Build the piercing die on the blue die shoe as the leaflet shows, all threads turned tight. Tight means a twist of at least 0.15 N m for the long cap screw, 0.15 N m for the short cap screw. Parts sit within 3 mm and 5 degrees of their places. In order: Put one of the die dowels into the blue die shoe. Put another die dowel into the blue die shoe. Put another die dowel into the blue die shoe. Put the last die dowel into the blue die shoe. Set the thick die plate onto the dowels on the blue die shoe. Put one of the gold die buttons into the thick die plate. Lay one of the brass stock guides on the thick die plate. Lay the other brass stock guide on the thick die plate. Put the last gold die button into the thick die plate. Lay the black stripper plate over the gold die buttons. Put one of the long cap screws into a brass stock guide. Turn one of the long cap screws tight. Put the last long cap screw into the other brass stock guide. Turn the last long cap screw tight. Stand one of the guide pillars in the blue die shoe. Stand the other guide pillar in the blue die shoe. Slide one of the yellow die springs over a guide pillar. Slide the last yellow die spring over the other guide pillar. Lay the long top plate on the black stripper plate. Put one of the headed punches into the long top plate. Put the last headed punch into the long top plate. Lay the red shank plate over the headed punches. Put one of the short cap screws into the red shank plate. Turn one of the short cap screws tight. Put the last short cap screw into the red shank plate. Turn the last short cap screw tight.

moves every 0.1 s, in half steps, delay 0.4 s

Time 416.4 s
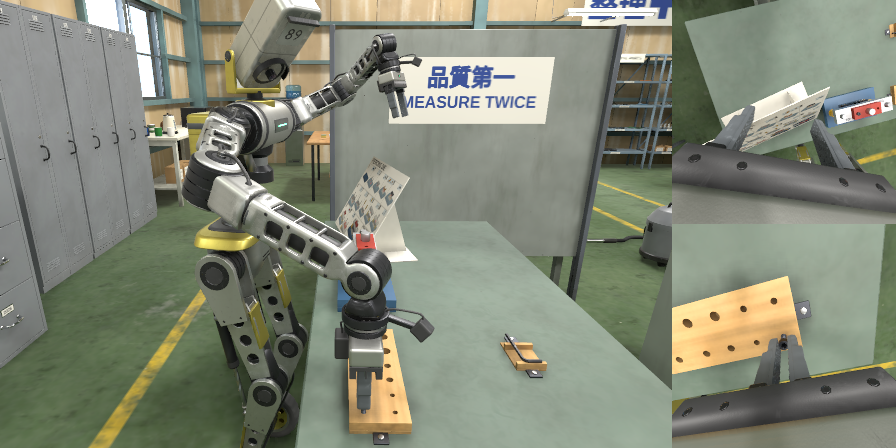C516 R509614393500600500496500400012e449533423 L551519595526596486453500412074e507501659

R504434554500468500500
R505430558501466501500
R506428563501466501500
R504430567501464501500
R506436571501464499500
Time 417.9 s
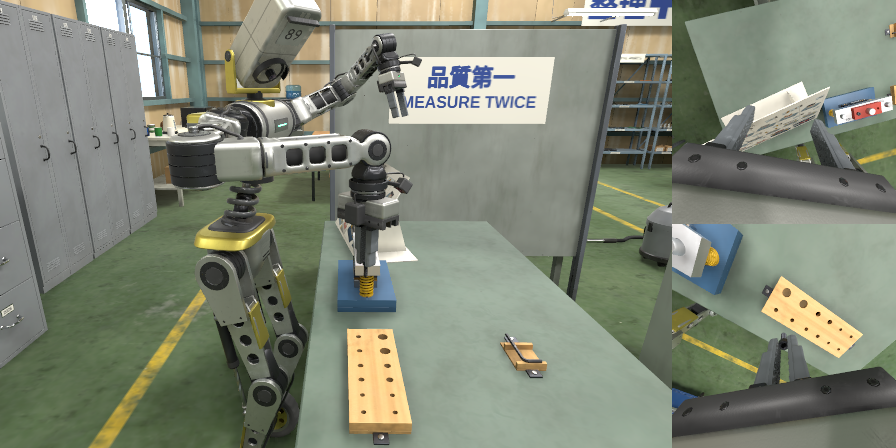C516 R513578448500600500575500434012e446525422 L551519595526596486453500412074e507501659

R507504597500466500500
R508506594500464500500
R506508589503466500500
R505508582503470500500
R504508570500474500500e555502531
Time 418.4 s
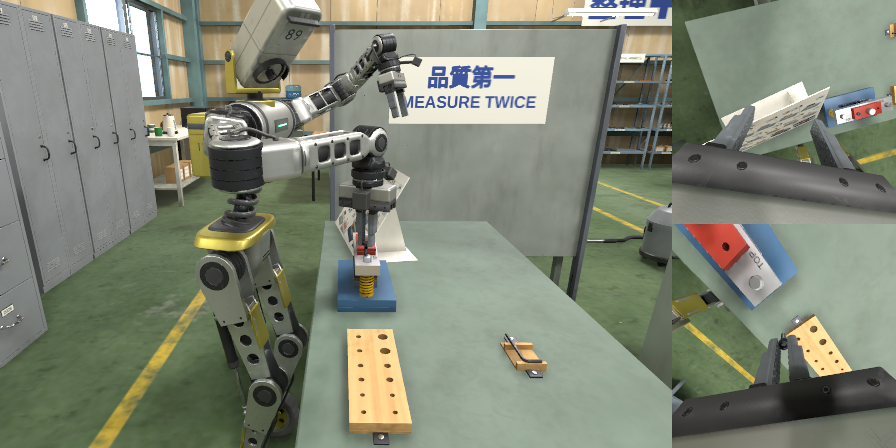C516 R516579475500600500593500462012e463528426 L551519595526596486453500412074e507501659

R503508557500478500500
R504506545501484499500
R503504535501488499500
R503504527500490500500
R502502520500492500500
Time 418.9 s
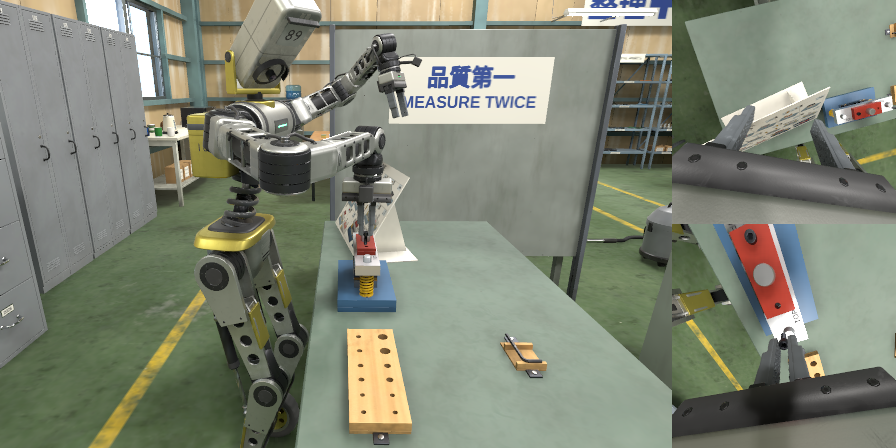C516 R517581496499600500599501489012e479530435 L551519595526596486453500412074e507501659

R501502510
hold
R500500500
hold
R500500500
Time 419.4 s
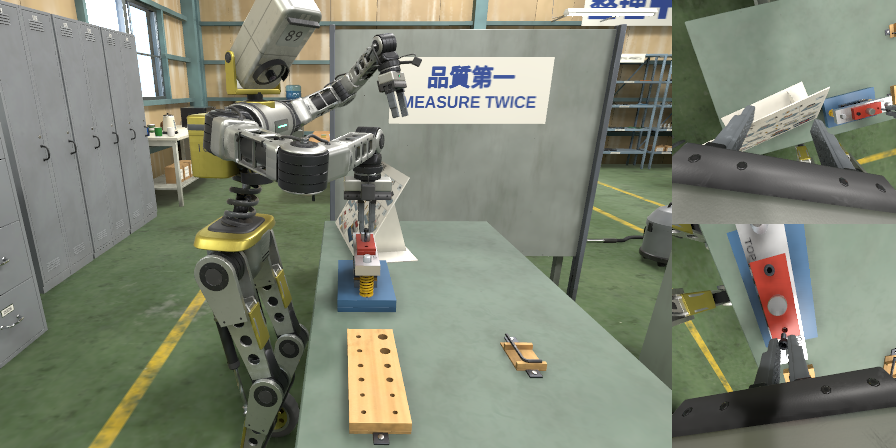C516 R518582503500600500600500498012e485531439 L551519595526596486453500412074e507501659

R500504500
R503510500
R503512500
R500512500
R500510500
R500510500
R500512500
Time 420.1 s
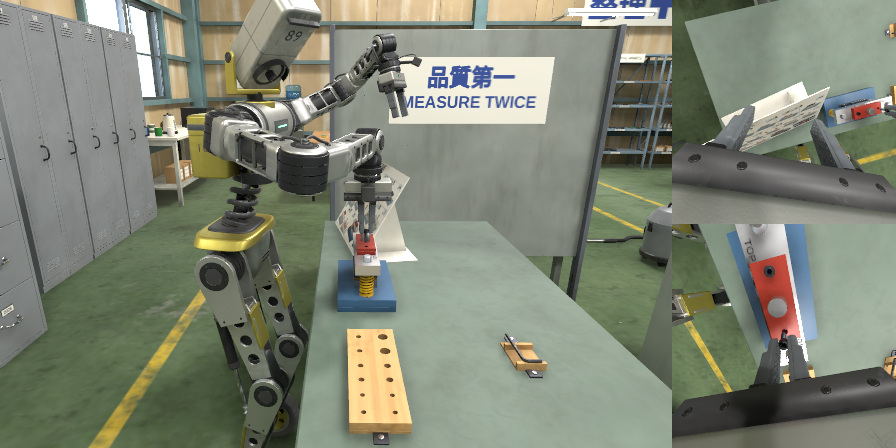C516 R518583503500600500600500498012e485532439 L551519595526596486453500412074e507501659

R500512500
R500510500
R500510500
R500512500
R500512500
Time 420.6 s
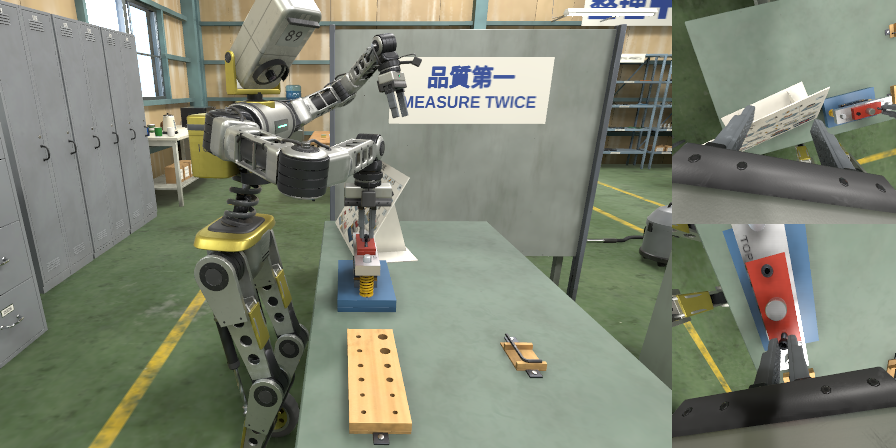C516 R518586503500600500600500498012e484534439 L551519595526596486453500412074e507501659

R500510500
R500506500
hold
hold
R500502500500510500500
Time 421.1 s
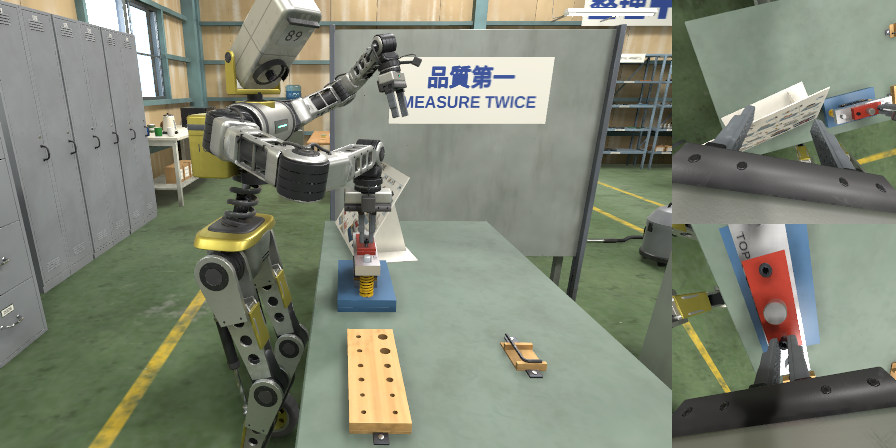C516 R518589503500600500600500498012e484535439 L551519595526596486453500412074e507501659

R500502500500528500500
R500502500501560501500
R500502500501590501500
R500502500500606500500
R500502500500608500500
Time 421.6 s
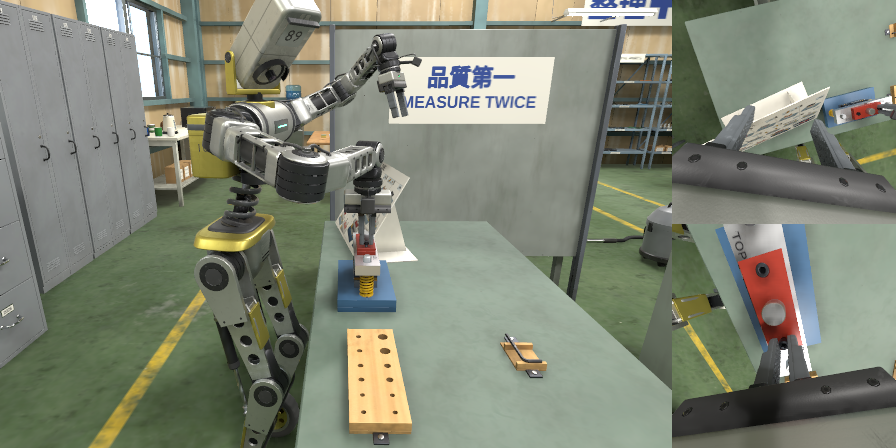C516 R518590503500600500599500488012e484535439 L551519595526596486453500412074e507501659

R500502500500608500500
R500502500500608500500
R500502500501608501500
R500502500500608503500e500504503
R500502500499608501500
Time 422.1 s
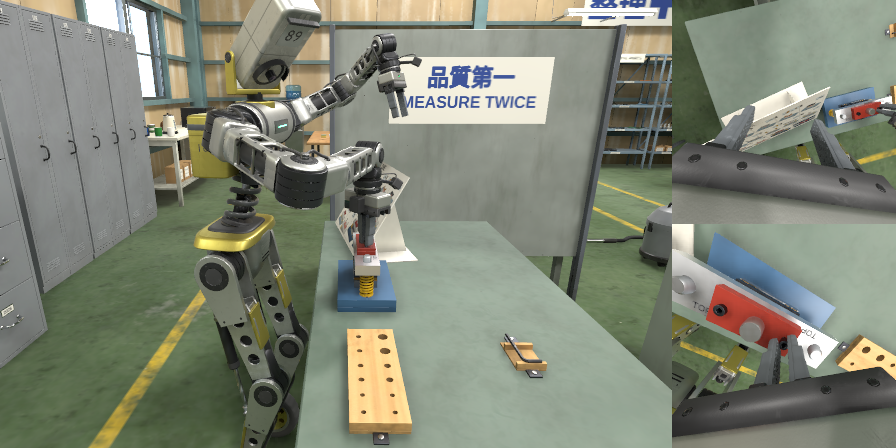C516 R518590503500600501549500413012e483538439 L551519595526596486453500412074e507501659

R501502499500608500500
R501500499500608500500
R501500499499608501500
R501500499500606500500
R500500500500600500500
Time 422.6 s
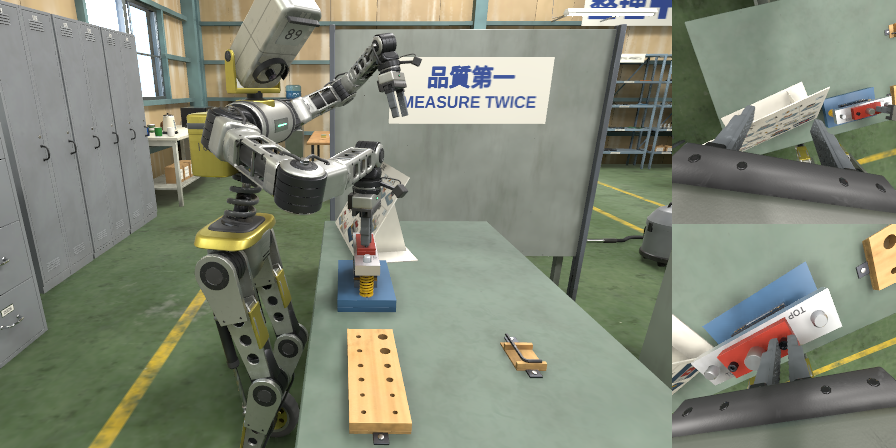C516 R518590503500600501451501413012e483541440 L551519595526596486453500412074e507501659

R500500500500562500500
R500500500500522500500
hold
hold
R500500500500498500510
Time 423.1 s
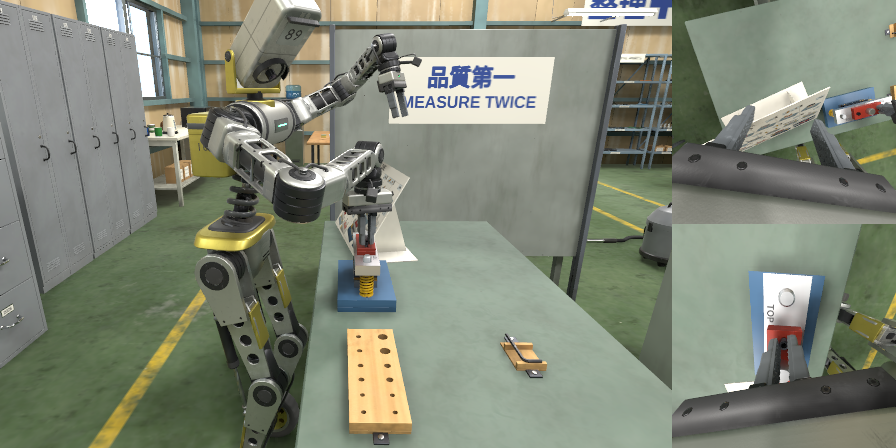C516 R518590503500600501402501482012e482544440 L551519595526596486453500412074e507501659

R500500500500498500507
R500500500500492500500
R500500500500454500500
R500500500500414500500
R501500499500394500500
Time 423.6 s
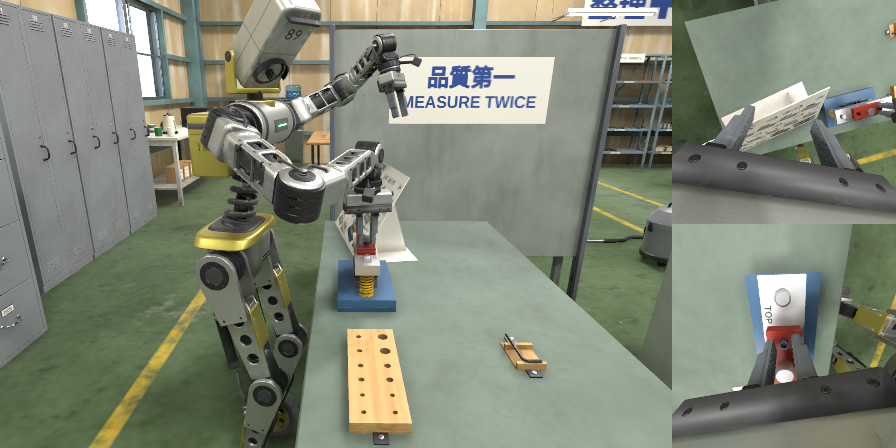C516 R518590503500600501401501483019e482544440 L551519595526596486453500412074e507501659

R501500499500390500500
R499500499500390500500e502480493
R499498501500392500500
R500498500501392499500
R500500500501390499500
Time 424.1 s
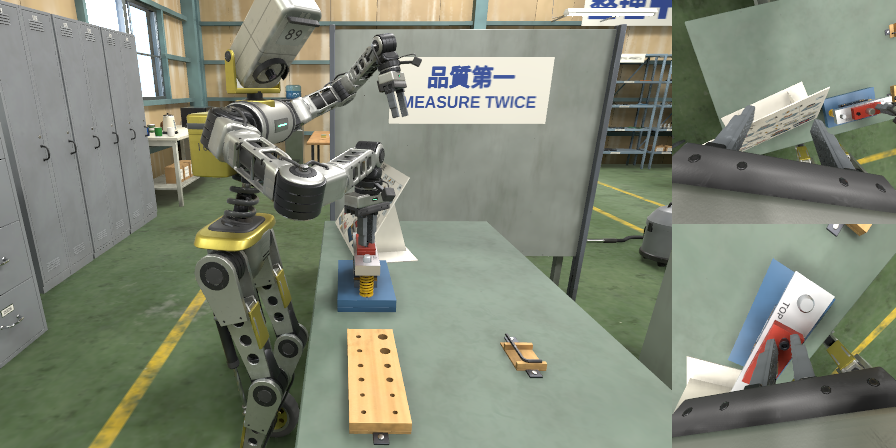C516 R518590503500600501440500420019e483542440 L551519595526596486453500412074e507501659

R500500500499390499500
R500498500499390499500
R500498500500390500500
R500500500500392500500
R500500500501392499500
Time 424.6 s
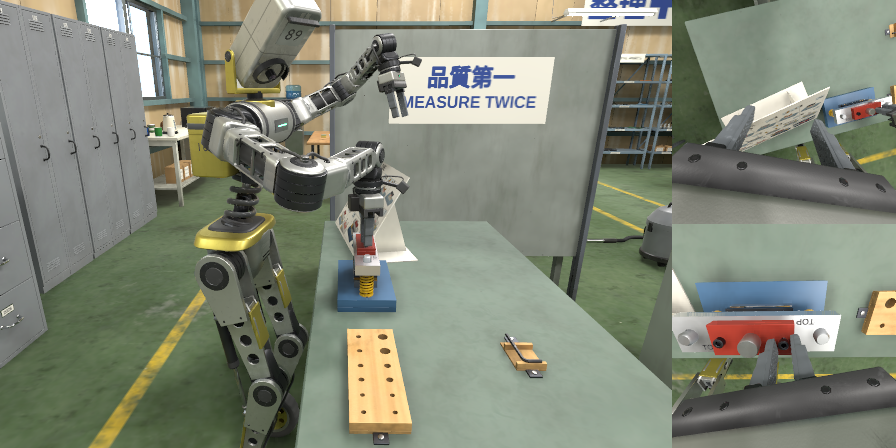C516 R518590503500600500539500408019e483538439 L551519595526596486453500412074e507501659

R500500500501390499500
R500500500500390500500e504486502
R500498500500390500500
R500498500500390500500
R500500500500392500500
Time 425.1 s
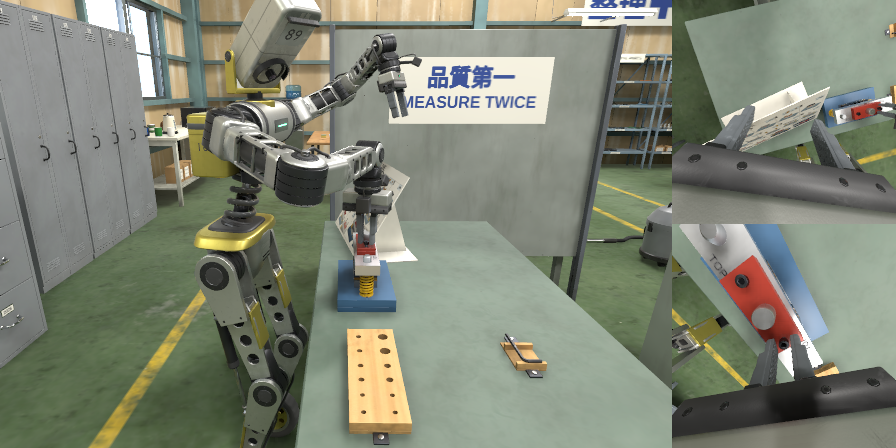C516 R518589503500600501599500487019e483536439 L551519595526596486453500412074e507501659

R500500500500392500500
R500500500501390499500
R500500500501390499500
R500498500499390499500
R500498500499390499500e506486503
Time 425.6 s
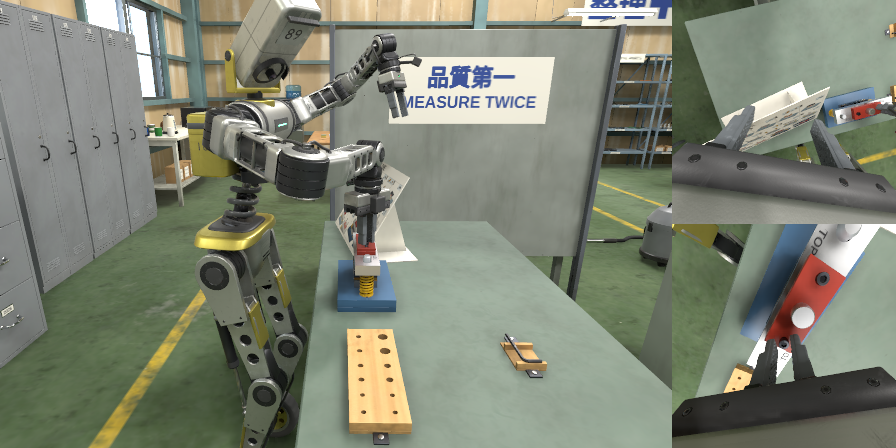C516 R518589503500600501562500579019e484533439 L551519595526596486453500412074e507501659

R500500500500398500500
R500500500500438500500
R500500500500478500500
R500500500
R500500500500500500482
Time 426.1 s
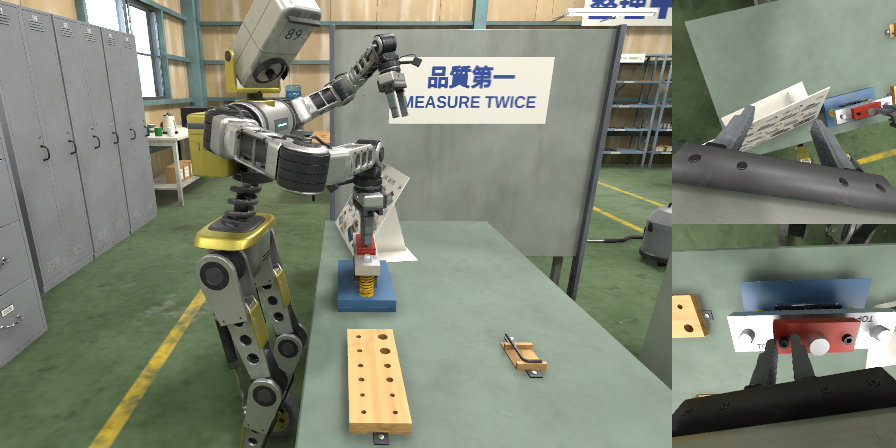C516 R518589503500600501465499593019e484531439 L551519595526596486453500412074e507501659

R500500500500502500500
hold
hold
R500500500500508500500
R500500500500546500500
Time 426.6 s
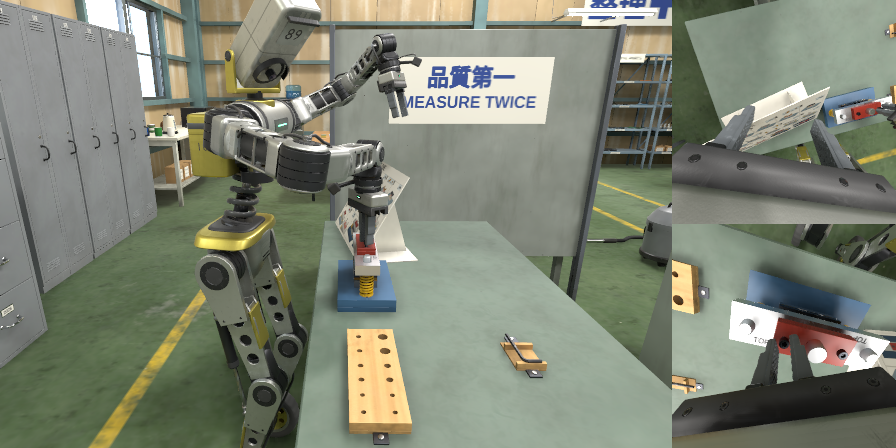C516 R518589503500600501456500590011e485530439 L551519595526596486453500412074e507501659

R500500500500588500500
R500500500501606501500
R500500500501608501500
R500500500500608500500e500502500
R500500500500610500500
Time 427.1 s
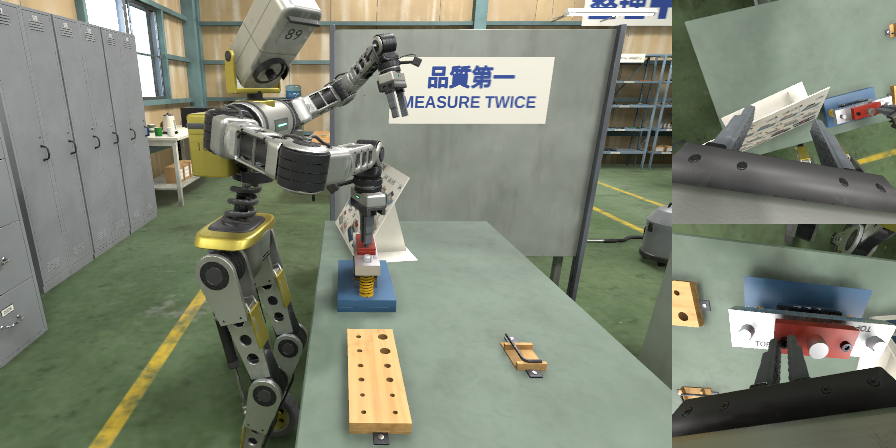C516 R518589503500600500489500599011e484531439 L551519595526596486453500412074e507501659

R500500500501610501500
R500500500501610501500
R500500500499610501500
R500500500499608501500
R500500500500608500500
